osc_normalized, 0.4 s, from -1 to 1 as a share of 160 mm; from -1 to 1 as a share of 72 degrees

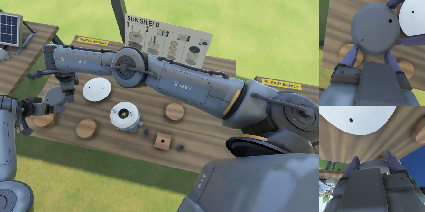R 744 -53 89, 24 33 -91, -86 51 -3, 80. L 745 47 90, 23 -33 -92, -87 -50 -3, 80. Camera 193 -48 682, 22 -32 -92, -82 -57 0

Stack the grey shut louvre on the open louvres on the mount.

[0.002, 0.030, 0.000, 0.000, 0.000, 0.005, -0.70, -0.001, 0.031, 0.000, 0.000, 0.000, 0.003, -0.69]
